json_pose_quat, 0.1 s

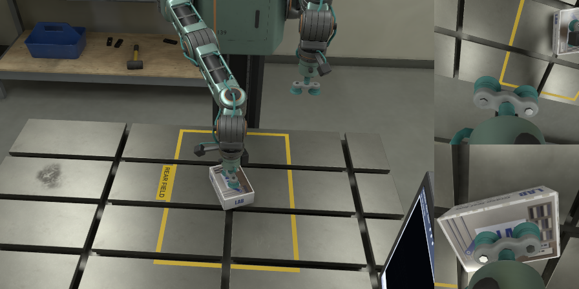R 708 -2 891, 0 0 -100, -92 -40 0, 40. L 604 187 1133, 0 0 -100, 0 -100 0, 40. Camera 1578 17 1809, -74 -5 -67, -7 100 0
{"right": {"position": [0.708, -0.002, 0.891], "rotation": [0.002, -0.837, 0.547, 0.001], "gripper": 0.040}, "left": {"position": [0.604, 0.187, 1.133], "rotation": [0.000, 1.000, 0.000, 0.000], "gripper": 0.040}}

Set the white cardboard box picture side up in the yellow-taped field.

{"right": {"position": [0.709, -0.003, 0.890], "rotation": [0.001, -0.837, 0.547, 0.002]}, "left": {"position": [0.605, 0.186, 1.133]}}
